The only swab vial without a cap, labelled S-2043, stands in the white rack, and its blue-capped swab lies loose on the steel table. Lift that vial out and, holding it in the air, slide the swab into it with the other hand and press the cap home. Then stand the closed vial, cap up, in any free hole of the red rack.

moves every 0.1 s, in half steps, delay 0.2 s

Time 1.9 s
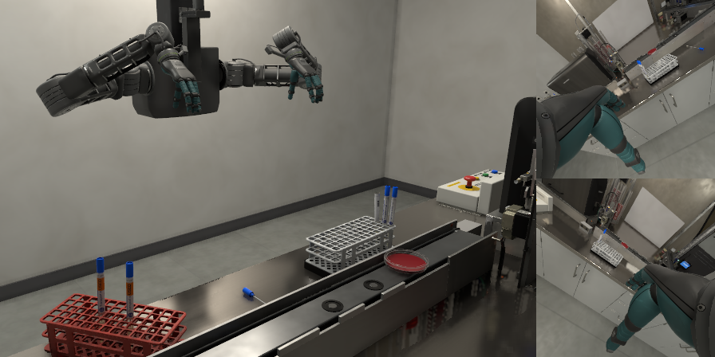C516 R436546604500600500566500425096t515488623i521606624m504606625r487607622e339540612 L527547663499600500434499575096t515512623i521394624m504394625r487393622e543534760

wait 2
Ri501500500r500489501
Ri502500500m501500500r500458494
Rm502500500r502436467
Rm502500500r503449447
Ri501500500r502477457
Rr501496478
Rr500499493
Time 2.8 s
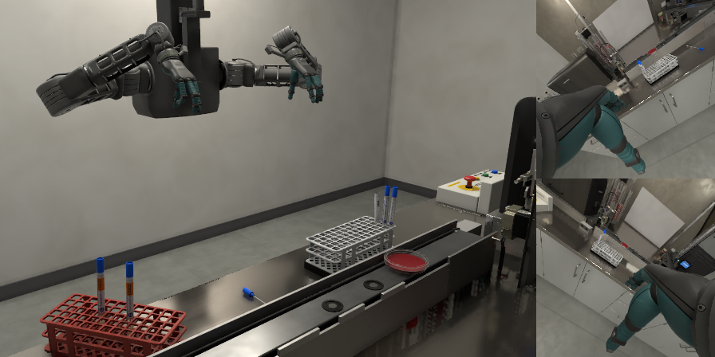C516 R436546604500600500566500425096t515488623i523606624m506606625r490540581e339540612 L527547663499600500434499575096t515512623i521394624m504394625r487393622e543534760

Rr500500495
B503500500
B510500500
B521500500
B531499500
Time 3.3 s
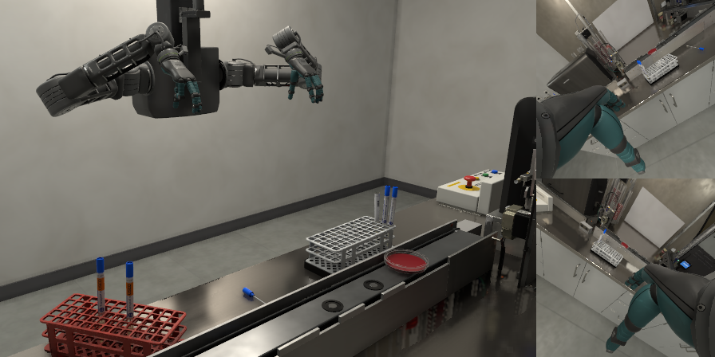C516 R436546604500600500566500425096t515488623i524605624m506606625r490540567e339540612 L527547663499600500434499575096t515512623i521394624m504394625r487393622e543534760

B541499500
B549499500
B556499500
B561499500
B566498500
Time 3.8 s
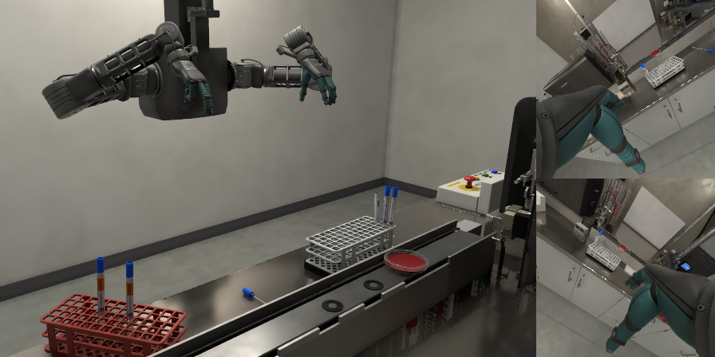C516 R447546591500600500566500425096t515488623i524605624m506606625r490540566e351540598 L538547649499600500434499575096t515512623i521394624m504394625r487393622e554534746

B568498501
B569499501
B568499500
B566498500
B562498500
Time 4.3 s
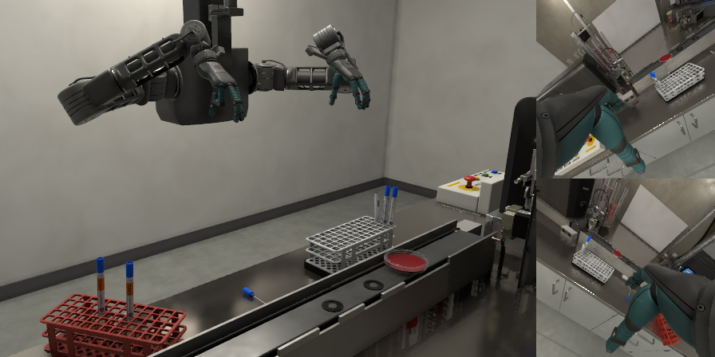C516 R470546563500600500566500425096t515488623i524605624m506606625r490540566e373540571 L561547622499600500434499575096t515512623i521394624m504394625r487393622e577534720

B556499500
B549499500
B541499500
B532499500
B522500500
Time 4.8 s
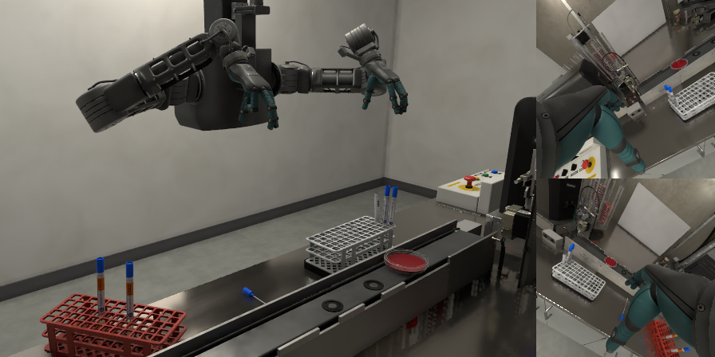C516 R491546538500600500566500425096t515488623i524605624m506606625r490540566e394540546 L582546597499600500434499575096t515512623i521394624m504394625r487393622e597534695

B512500500
hold
hold
hold
hold
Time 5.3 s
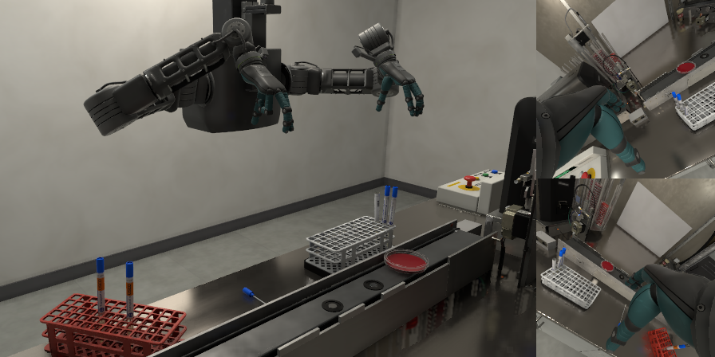C516 R497546530500600500566500425096t515488623i524605624m506606625r490540566e400540538 L588547589499600500434499575096t515512623i521394624m504394625r487393622e604534687

hold
hold
hold
R498510495500492500500t500505501i500493501m500494500 L497508498492496502500t500495501i500505501m500506500r500506500
R496522486500484500500t500512501i500485501m500488500 L493518496484492505500t500489501i500512501m500512500r500512500
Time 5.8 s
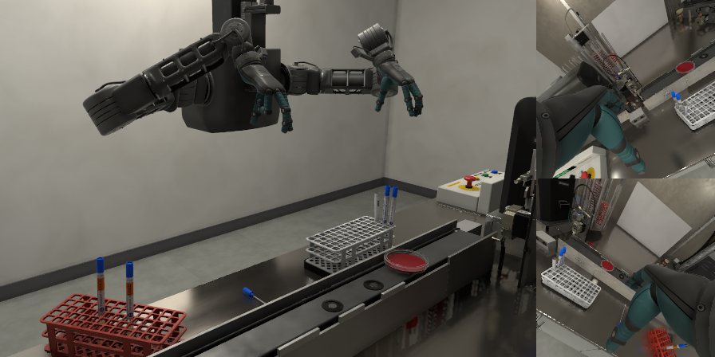C516 R497546531500600500566500425096t515488623i524605624m506606625r490540566e400540538 L588547589499600500434499575096t515512623i521394624m504394625r487393622e604534687

R491532479500478500500t500512501i500486501m500488500 L489528496477490508500t500488501i500514501m500512500r500512500
R491538475501474498500t500513500i500489500m500488500 L487532495473488508500t500487500i500512500m500512500r500512500
R492542470499472497500t500512500i500489500m500488500 L488534493470486508500t500488500i500511500m500512500r500512500
R492544470498470499500t500513500i500489500m500488500 L488536493467484509500t500488500i500511500m500512500r500512500
R492546470500468500500t500513500i500489500m500488500 L486536492467484509500t500487500i500511500m500512500r500512500
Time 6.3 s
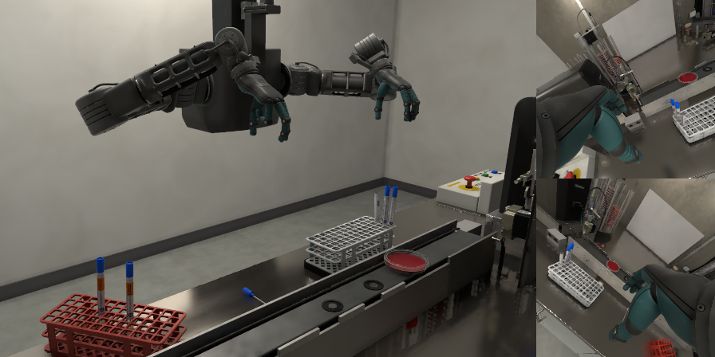C516 R496552527500600500577500436075t515501624i524590626m506593625r490540566e393541541 L586552588495599485429507570076t515499624i521409626m504407625r488407622e604538692

R490546469501468498500t500511500i500489500m500488500 L485538494469486510500t500489500i500512500m500512500r500512500
R491546467501468498500t500509500i500495500m500493500 L485538494469486510500t500490500i500505500m500507500r500506500
R492546470498468499500t500502500i500496500m500495500 L485538494467484509500t500498500i500506500m500505500r500505500
R492546470498470499500t500502500i500498500m500497500 L486536492467484509500t500498500i500503500m500503500r500503500
R490546469500470500500i500497500 L484538491467486509500t500499500m500501500
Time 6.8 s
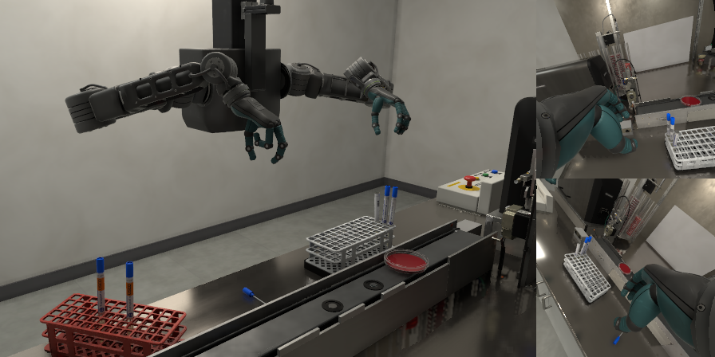C516 R494565518501600500592499461040t515519624i524573626m506575625r490540566e386541546 L582561585491589456419519555041t515481624i521426626m504425625r488425622e603547701

R491546467500468500500t501511498i499493498m500494498r500500498 L484538491467486509500t501488498i500507499m500504499e489536515
R492546470501468498500t500504499i500498499m500498499r500500499 L484538491466484511500t500496499i500502499m500502499e488538509
R492546470500468500500t499500500i500502500m500501500 L486538492466484511500t499500500i500499500m500501500
R492546470498468499500t499496501r500500501 L484540491469486510500t499505501
R492546470498468499500 L485540489469486510500
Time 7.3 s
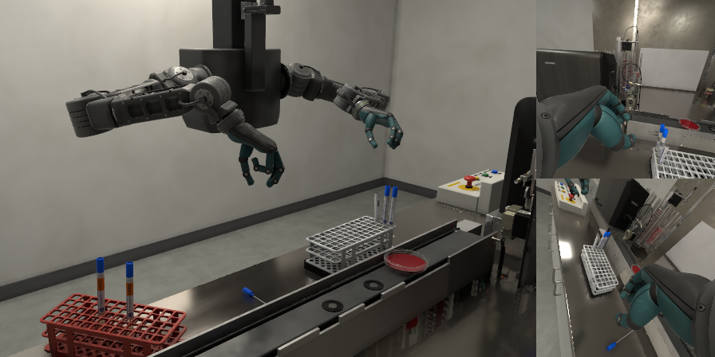C516 R491577510501600501599499489027t516526623i523567624m506569624r490540565e386544546 L578571582492571430410525536027t516473623i521433625m504430625r488428622e600557706

R492546470500468500500 L485538489467484509500
R492546470500468500500 L484538491467484509500
R490546469500468500500 L485540489467484509500
R490546469500468500500 L485540489467484509500
R493546468498468499500 L485540489467484509500e466554483
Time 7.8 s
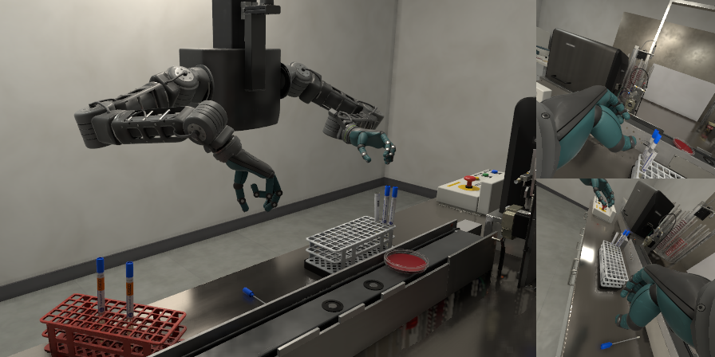C516 R489589502502600501598498519034t515523624i523571625m506572625r490540566e392551544 L574580579498547412404524515034t515478624i521429625m504429625r488428622e593572705

R493546468498470499500 L485540489467484509500e463550479
R492544470499470502500 L485540489467484509500
R492544470499468502500 L484540488467484509500e446560481
R492546470500468500500 L485540487469486510500e433566485
R494548478500476500500 L487538481473488508500e415572491
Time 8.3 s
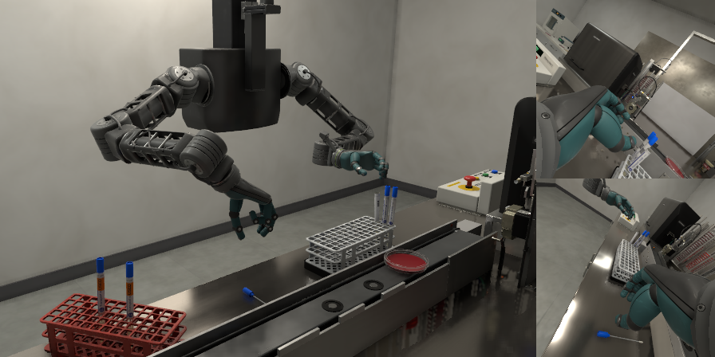C516 R487602494502600502588497547034t515523624i523571625m506572625r490540566e403557541 L570590576509519402402517495034t515478624i521429625m504429625r488428622e583587700

R494548485498484499500 L491532475478490506500e374588500
R496548491497490501500 L500536472486492504500e349586503
R496544495 L506538469495494502500e372558495
R501534498 L508526473e418530486
R504518497500500500500 L509510484e464512491
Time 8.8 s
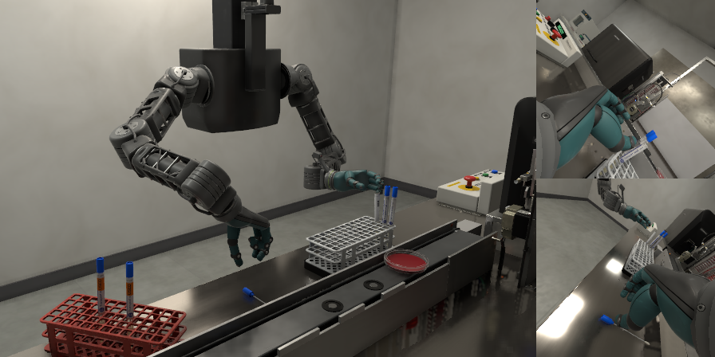C516 R485615489502600502577497563034t515523624i523571625m506572625r490540566e414561539 L567599569518498402402508482034t515478624i521429625m504429625r488428622e556607698

hold
hold
hold
hold
hold
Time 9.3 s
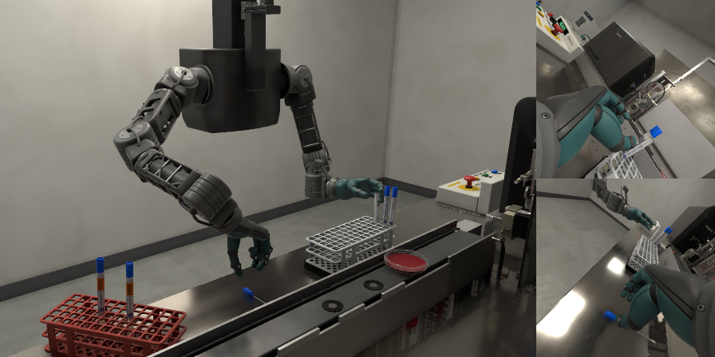C516 R485619488502600502577497564034t515523624i523571625m506572625r490540566e416563540 L568602566519498402402508481034t515478624i521429625m504429625r488428622e545611697

R497520501t500504500i500499500m500499500 L496504482t500496500i500502500r500504500
R497540501t501514497i500494499m500495499r500500498 L493508464502500501500t501487497i500507498m500503499
R497546501500498500500t501505499i500498500m500498500r500500499 L492510452t501494499i500503499m500501500
R500540500t501514496i499493498m500493498r500500498 L493510455502500501500t501487497i500508498m500505499
R500532500t500499501i500500501m500499500r500500501 L498506462t500502501i500499501m500500501e481500464
R499528502t500507498i500496499m500496499r500500499 L502504469t500494499i500503500m500502500e479500472
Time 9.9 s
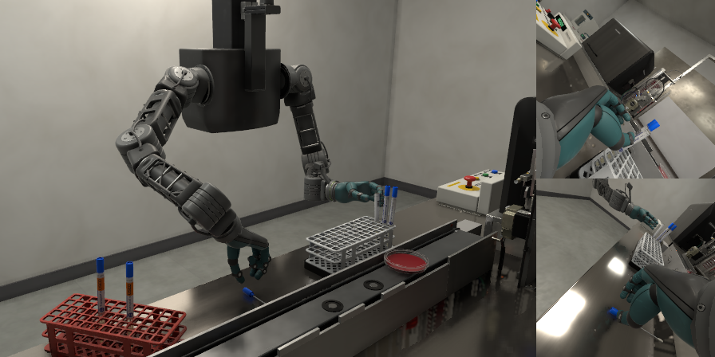C516 R485627488502600502576497564022t516531623i523568625m506569625r490540565e418565540 L567604558519498402402507481022t516469623i521434624m504431625r488432622e543611688

R497526501t499490502i501503501m500502501r500500502 L504502472t499509502i500496502m500500501e482500474
R498524499t499491502m500502501r500500501 L505500475i500497501e486500476
L504500484e490500485
R500508500
Rt498494501
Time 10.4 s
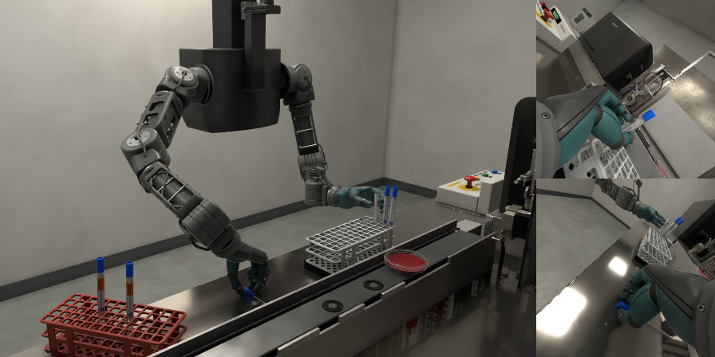C516 R485633488502600502576497564022t516531623i524568625m506567625r490540566e420567541 L567605550519499402402507481025t515472624i521433626m504432626r488432622e539611681

Rt498493501
Rt498492502
Rt498491502
Rt497491502
R496506500t497490502 L501500503
R496504500t497498501i500496500m500496500 Lt500495500i500506500m500506500r500505500
R496504500t499501501 L501500503
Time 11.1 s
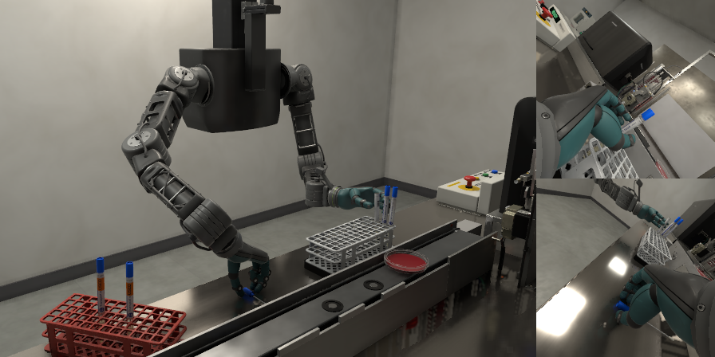C516 R485633488502600502576497564024t516529624i524568625m506568625r490540566e420567541 L568605550519499402402507481027t515474624i521432626m504433626r488432622e538611681

Rt499503500i500495500m500496500 Lt500495500i500506500m500506500r500505500
Rt500504500i500495500m500496500 Lt500496500i500506500m500506500r500505500
Rt500504500i500495500m500496500 Lt500496500i500506500m500506500r500505500
Ri500495500m500496500 Lt500496500i500506499m500506499r500505500
R501504503t500505500i500495500m500496500 Lt500496500i500507499m500506499r500505500
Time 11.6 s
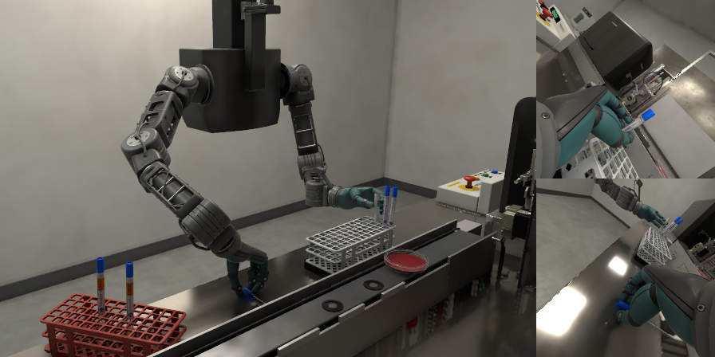C516 R484633488502600501576498564017t515530624i524562625m506562625r490540566e420567541 L568605550519499402402507481013t515468624i521440626m504441626r488439622e539611682

Rt500506500i500495500m500496500 Lt500497499i500503499m500502499r500508500
Rt500506500i500495500m500496500 Lt501492498i500504499m500502499
Rt500501499i500499500m500498500 Lt501487495i499505497m500502498r500504499
Rt500507498i499498499m500499499 Lt501486495m500503498
Rt501512496i498496498m500497498r500500497 Lt501486496i499507498m500504499r501504498
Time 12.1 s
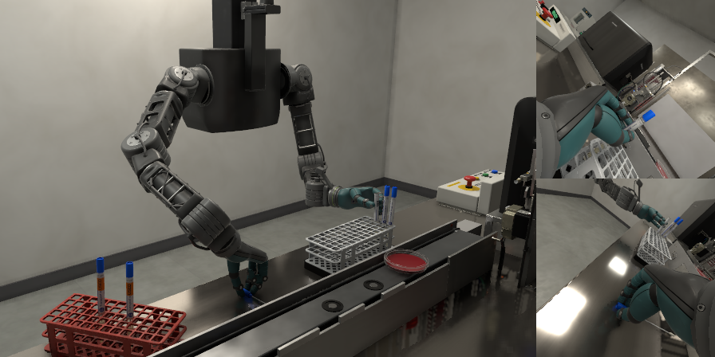C516 R484632488502600501576498564009t515533626i524556626m506558626r490540566e420567541 L568605550519499402402507481009t515467625i521444626m504444626r487446623e539611682

Rt501515495i498494497m500495497 Lr501503499
Rr500500497 Li500508498
Rt501513496i499493498r500500497
hold
Rr500500497
